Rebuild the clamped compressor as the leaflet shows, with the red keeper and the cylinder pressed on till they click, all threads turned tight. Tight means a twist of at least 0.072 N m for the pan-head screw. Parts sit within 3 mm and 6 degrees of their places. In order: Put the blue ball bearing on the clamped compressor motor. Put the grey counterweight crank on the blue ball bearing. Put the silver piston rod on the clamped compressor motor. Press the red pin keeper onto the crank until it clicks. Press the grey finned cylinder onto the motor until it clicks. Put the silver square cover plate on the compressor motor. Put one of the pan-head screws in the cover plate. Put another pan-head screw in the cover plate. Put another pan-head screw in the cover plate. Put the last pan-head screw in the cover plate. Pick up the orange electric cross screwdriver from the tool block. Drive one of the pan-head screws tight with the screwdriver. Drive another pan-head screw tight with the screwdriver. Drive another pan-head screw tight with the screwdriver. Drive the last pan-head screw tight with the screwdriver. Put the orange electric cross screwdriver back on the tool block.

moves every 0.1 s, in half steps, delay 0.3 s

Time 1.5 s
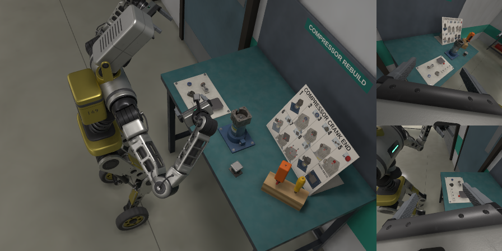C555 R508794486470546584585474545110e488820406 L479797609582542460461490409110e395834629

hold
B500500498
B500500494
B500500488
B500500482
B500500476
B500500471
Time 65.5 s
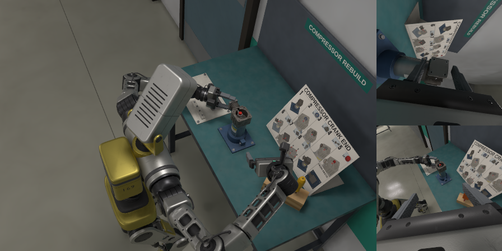C555 R574774416493559581600500509110e527757323 L562842527594502467502400500062e440831544

L477514519525502512500
L487518520529502516500
L489520520530502517500
L491520522532502516500
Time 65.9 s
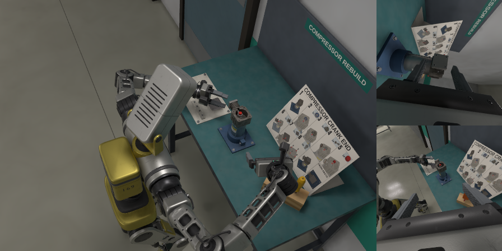C555 R574774416493559581600500509110e527757323 L554843531594507467505400493062e432826545

L491520522532502516528
L492520523532502516500
L494520521532502516500
L495522523533502517500
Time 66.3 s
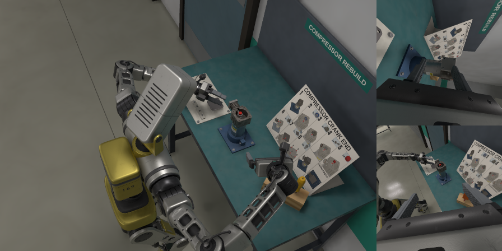C555 R574774416493559581600500509110e527757323 L552847535592524469516405473062e431815549

L494522524533502517500
L494522524530502517500
L492522523530502517500
L494520524533502517500
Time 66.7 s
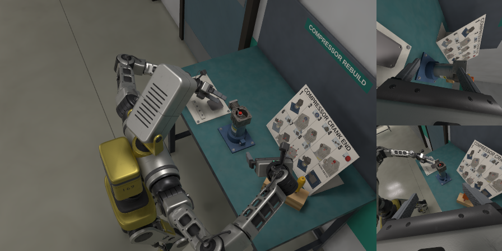C555 R574774416493559581600500509110e527757323 L550851539587542475526417450090e433807551

L494520524533502517500
L497522524532502516500
L497522524532502516500e516494504
L495520526533502517500
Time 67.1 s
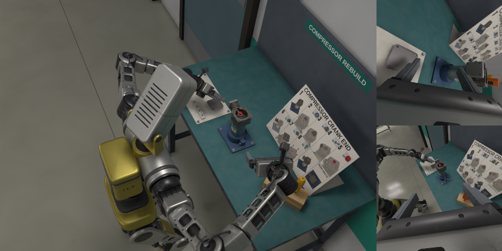C555 R574774416493559581600500509110e527757323 L549856545579560488536439429090e435805552

L494518524533502517500
L495522523532502516500
L497520521532502516500
L495520520532502516500
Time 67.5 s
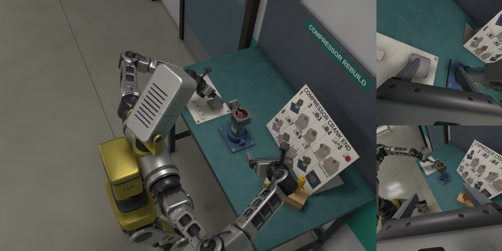C555 R574774416493559581600500509110e527757323 L548861550572569501540459418090e438804552

L496520519530502514500
L496520516523502510500
L498516511514500508500
L499510507507500504500
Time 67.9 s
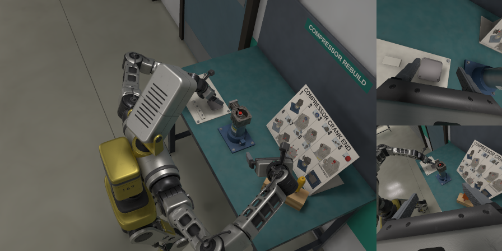C555 R574774416493559581600500509110e527757323 L546866556562576520542489410090e442805553

hold
hold
hold
L500524497501500501500
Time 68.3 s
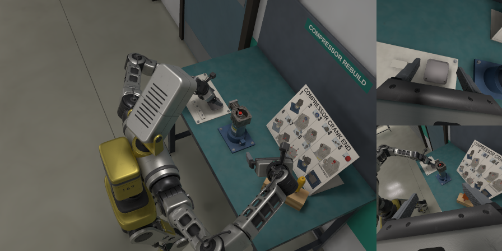C555 R574774416493559581600500509110e527757323 L546869558559576527542500409090e445807553

L500546497
L499548499
L500536500
L500520500
hold
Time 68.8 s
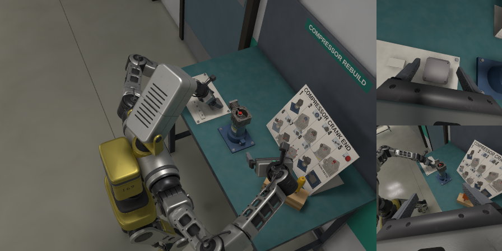C555 R574774416493559581600500509110e527757323 L546874557558577527542501409090e446809552

L500500500
L500500500500498500460
L500500500500500500460
L500500500499500501460
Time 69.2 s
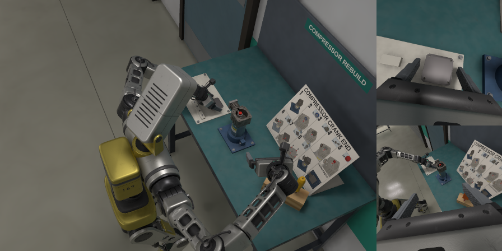C555 R574774416493559581600500509110e527757323 L546879557558577527542501409090e447811552

L500500500499500501490
L500500500500500500490
L500500500500500500490
hold
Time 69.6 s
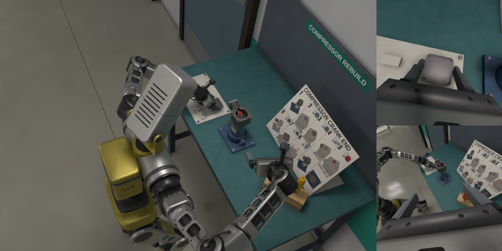C555 R574774416493559581600500509110e527757323 L546879557558577527542500409070e447811552

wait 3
L500480500
L501458499500504500500
L503440497500514500500
L503434494500524500500
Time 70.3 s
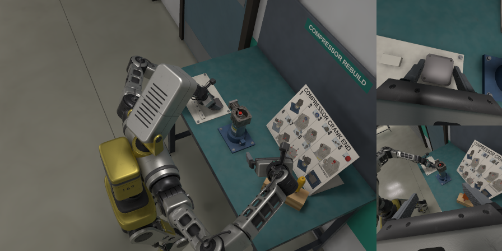C555 R574774416493559581600500509110e527757323 L546879557558577527542501409070e447811552

L504432490500532500500
L507432487500536500500
L509434484500538500500
L508434483500536500500e496478502
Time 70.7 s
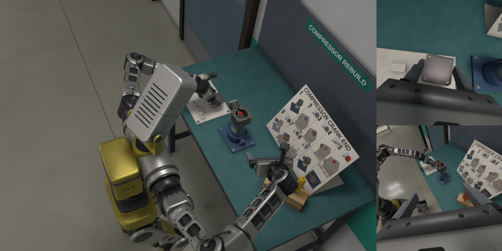C555 R574774416493559581600500509110e527757323 L546865556561577520530501405070e444806553

L509434478500536500500e503476503
L512438473500538500500e507486501
L516440468500538500500e514490502
L516442465500538500500e523492502
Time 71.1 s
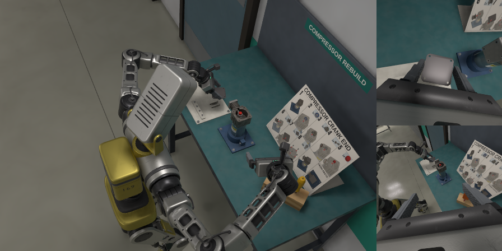C555 R574774416493559581600500509110e527757323 L548850553564577502503501400070e441801553

L518446462500536500500e531494502
L521450457500536500500
L524456451500536500500
L526462448500536500500
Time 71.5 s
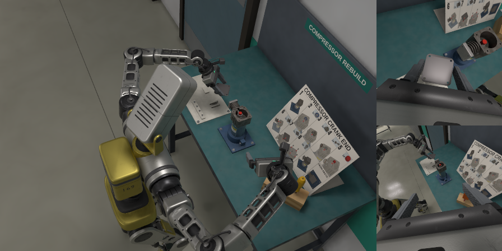C555 R574774416493559581600500509110e527757323 L551837546562577484474501403070e445799553

L529468445500536500500
L529476442500536500500
L530484441500536500500
L532494439500536500500
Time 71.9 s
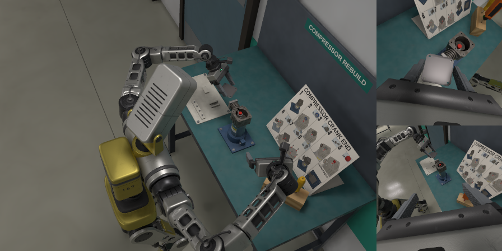C555 R574774416493559581600500509110e527757323 L557828535555577468449500414070e454797553

L530502438499536499500
L529510439499536499500
L528518444500536500500
L525524450500532500500
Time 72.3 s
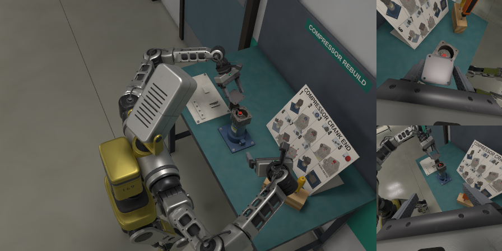C555 R574774416493559581600500509110e527757323 L564825521543577453427500432070e468797551

L518530462500522500500
L512532475500514500500
L505520488
Le503494500
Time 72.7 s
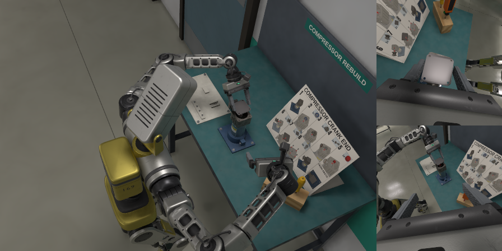C555 R574774416493559581600500509110e527757323 L570829509530577443412500453070e481800546

hold
hold
hold
L501506501
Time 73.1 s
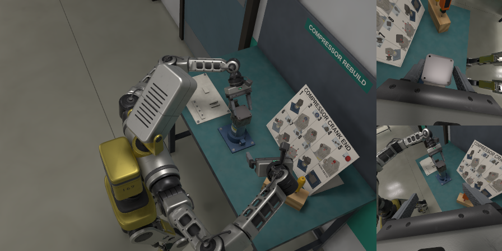C555 R574774416493559581600500509110e527757323 L571833507528577442410500457070e484801545

L501512501
L501516501499500499500
L500516500
L500510500
hold
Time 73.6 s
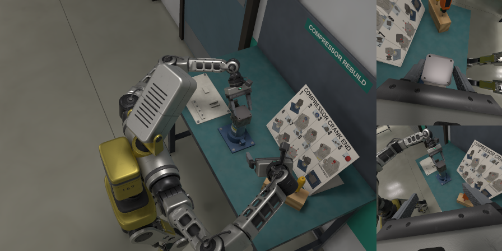C555 R574774416493559581600500509110e527757323 L571834507528577442410500457070e484801545

hold
L500506500500500503512
hold
hold
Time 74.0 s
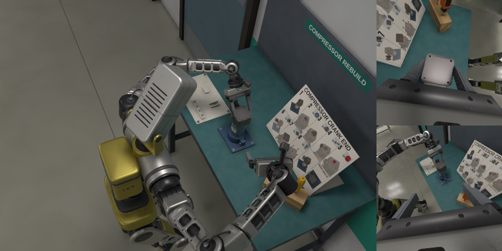C555 R574774416493559581600500509110e527757323 L571836507529576442410501456070e484802545

L500506500500500500500
hold
hold
L500496500
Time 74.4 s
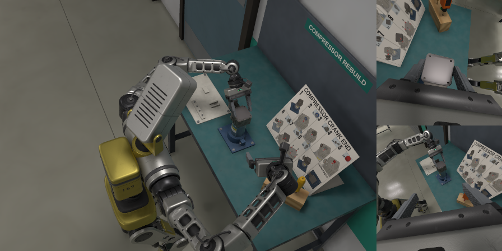C555 R574774416493559581600500509110e527757323 L571836507528576442410500456070e484802545

L500482500
L497468503
L482456516501500501500
L462454535507500504500
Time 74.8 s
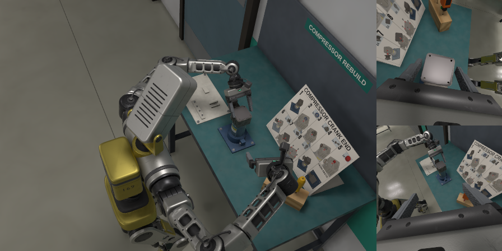C555 R574774416493559581600500509110e527757323 L571836507528576442410500456082e484802545

L443478556513500507500
R500500500 L430510566520500511460
L426532571525500512460
L428542569525502512460
